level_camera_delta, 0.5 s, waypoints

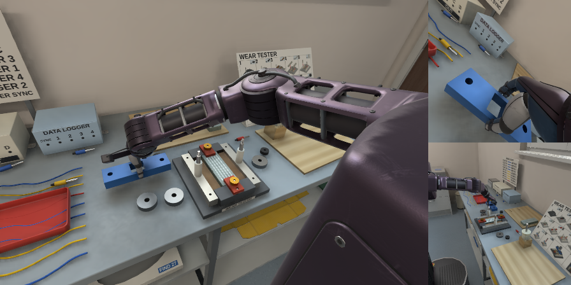R -185 455 453, 1 100 -1, -47 1 88, 48, tips 12 9 105, 20 69 105, 5 69 105, -9 35 47, -18 36 43. Base. Camera 514, 4 61 79, 100 -7 0

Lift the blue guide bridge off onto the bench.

R502538501501500501485t504541486i498477495m500479494r500499501l500500500 B500500500
